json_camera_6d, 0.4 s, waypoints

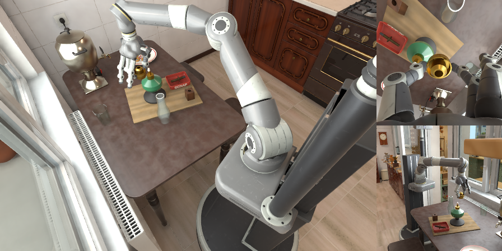R -236 -263 1064, 5 62 78, -57 66 -49, 51, tips 0 -39 175, 30 100 174, 0 35 178, -30 96 176. Base. Camera 1656, -5 -62 -78
{"arm": {"position": [-0.236, -0.263, 1.064], "rotation": [0.822, 0.418, -0.387, -0.567, 0.660, -0.493], "gripper": 0.051, "thumb": [0.000, -0.039, 0.175], "index": [0.030, 0.100, 0.174], "middle": [0.000, 0.035, 0.178], "ring": [-0.030, 0.096, 0.176]}, "base": [0.000, 0.000, 0.000]}

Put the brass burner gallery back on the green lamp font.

{"arm": {"position": [-0.216, -0.320, 1.093], "rotation": [0.986, 0.090, -0.139, -0.157, 0.779, -0.607], "gripper": 0.036, "thumb": [0.000, -0.007, 0.165], "index": [0.030, 0.096, 0.176], "middle": [0.000, -0.012, 0.157], "ring": [-0.030, 0.094, 0.177]}, "base": [0.000, 0.000, 0.000]}
